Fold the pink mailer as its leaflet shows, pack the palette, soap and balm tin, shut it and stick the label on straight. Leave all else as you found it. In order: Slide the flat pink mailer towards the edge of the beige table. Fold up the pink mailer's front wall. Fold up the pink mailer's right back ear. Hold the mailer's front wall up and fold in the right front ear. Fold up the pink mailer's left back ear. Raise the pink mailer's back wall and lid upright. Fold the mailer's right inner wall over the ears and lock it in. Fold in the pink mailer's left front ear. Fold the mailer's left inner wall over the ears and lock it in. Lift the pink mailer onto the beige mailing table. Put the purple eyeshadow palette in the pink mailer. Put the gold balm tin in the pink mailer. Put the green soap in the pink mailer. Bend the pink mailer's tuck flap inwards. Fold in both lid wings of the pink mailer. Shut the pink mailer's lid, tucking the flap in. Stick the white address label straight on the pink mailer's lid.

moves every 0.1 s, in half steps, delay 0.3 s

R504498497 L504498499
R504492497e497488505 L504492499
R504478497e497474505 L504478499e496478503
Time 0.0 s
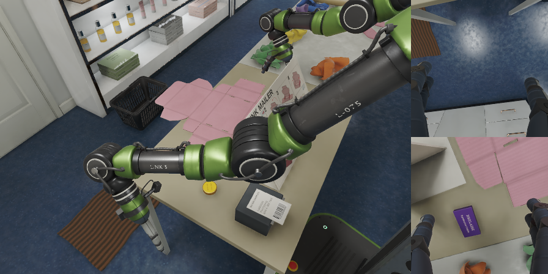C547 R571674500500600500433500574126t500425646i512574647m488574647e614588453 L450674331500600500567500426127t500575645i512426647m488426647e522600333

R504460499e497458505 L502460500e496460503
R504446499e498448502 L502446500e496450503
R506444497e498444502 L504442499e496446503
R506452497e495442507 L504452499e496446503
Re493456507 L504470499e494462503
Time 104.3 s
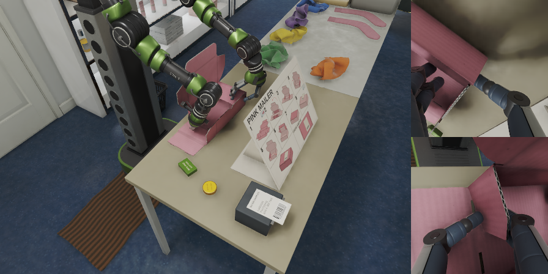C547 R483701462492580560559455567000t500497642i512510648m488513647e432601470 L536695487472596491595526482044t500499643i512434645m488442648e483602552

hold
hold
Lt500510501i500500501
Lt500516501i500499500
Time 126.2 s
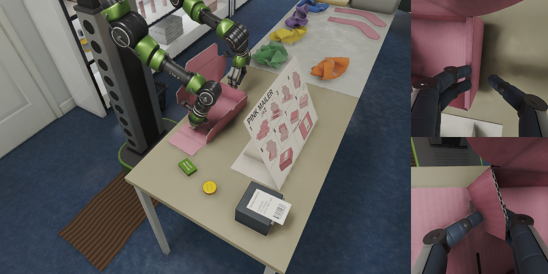C547 R483701462493581559559456567000t500496642i512509648m488512648e432602470 L527684504484597484561523576022t500521646i512481646m488482646e471607563

R496500503
Lm500492505
hold
Lm500491505
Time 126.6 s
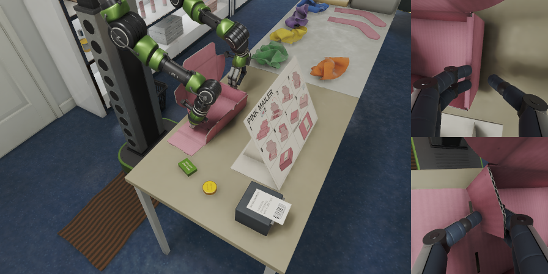C547 R483700462493581559559456567000t500495643i512508648m488511648e430602471 L527684504484597484561523576022t500521646i512481647m488482646e471607563

Li500496502
Rt500504498i500491496
Lm500491504
R502502500500500500500
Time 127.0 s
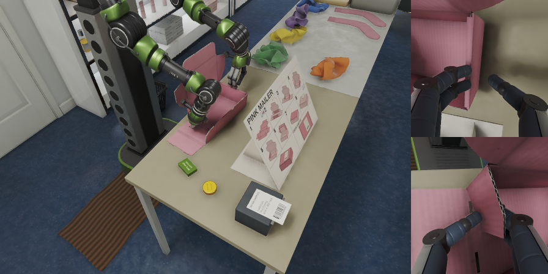C547 R483700462493581559559456567000t500495643i512508648m488511648e430602471 L527684504484597484562523575023t500521646i512481647m488481646e471607563

hold
Lm500491505
Lm500490505
hold
hold
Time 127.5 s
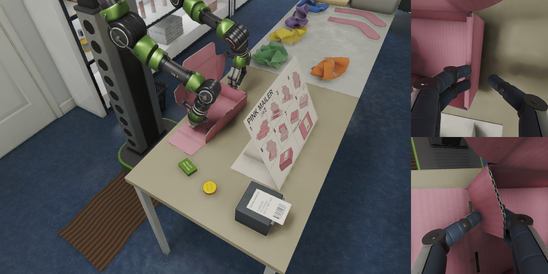C547 R483700462493581558559456568000t500495642i512508648m488511647e430602471 L527684504484597484561523576023t500521646i512480647m488481646e471607563

hold
R502502498500500500500
Li500496501
Rt500502500i500495498m500495498
R500500500502500502500t500501500i500499500m500499500 L495526497m500489505
R498500502t500499500i500501500m500501500 L495522497
R498498502t500497500i500502500m500502500 L495520497
Rt500496500i500503499m500503499 L495516497
R500498500500500500500t500492501i500508499m500506499 L497512496i500502499
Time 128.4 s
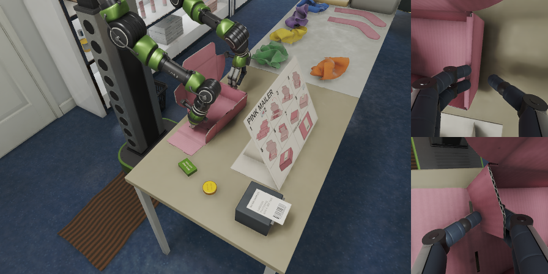C547 R483700462494581558559456568000t500495643i512509649m488511648e430603471 L527684504484597484561523576024t500521646i512480647m488481646e471607563

R500490498500504498500t500482502i500516498m500513499 Li500503499m500488505
R499466492502510498500t500475502i500522498m500519499 L497512496i500503499
R495442483503514493500i500517499 L493508495
R498426472506508487500t500490501i500510500m500509500 L488500488504502501500
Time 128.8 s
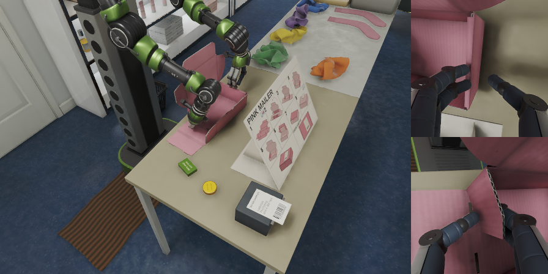C547 R482700463493581559560456567006t500490643i512512648m488515647e429603472 L527684504484598485561522576025t500521646i512477648m488482646e471607563

R499424466507500479500i500503500 L488502478507502507500m500489503
R500424464506492475500t500499500 L503512467513506518500m500503498
R500434458504492473500 L511532468514506526500m500509496
R501460439498498474500 L515552477512506524500
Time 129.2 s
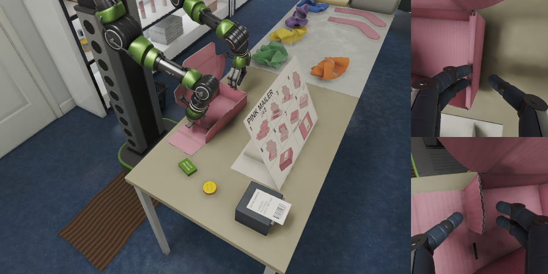C547 R482692460499580560562453563048t500467645i512532647m488532646e423605473 L526685503484598486561521576027t500521646i512480647m488473650e471607563

R502486419494506475500 L510564488508504515500m500506498
R503504398488510472500 L504572497
R509512391485512466500 L500564502
R529522396482514460500 L496542503500500500500
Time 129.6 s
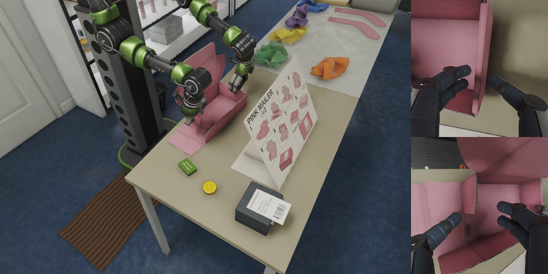C547 R483680451511578562551443564050t500466645i512533647m488533647e416607474 L527690497471595494561524576025t500521646i512480647m488479647e483600548

R546534418482514460500 L498518502
R556544455487510466500
R549546488492506475500
R533530505496504486500
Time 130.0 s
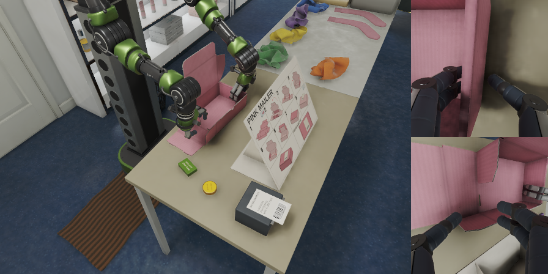C547 R485682435527579555545439565050t500466645i512533647m488533647e415606471 L528700497469595495561524576024t500521646i512480647m488481647e487597543

hold
hold
R498500502 Lt500501500
hold
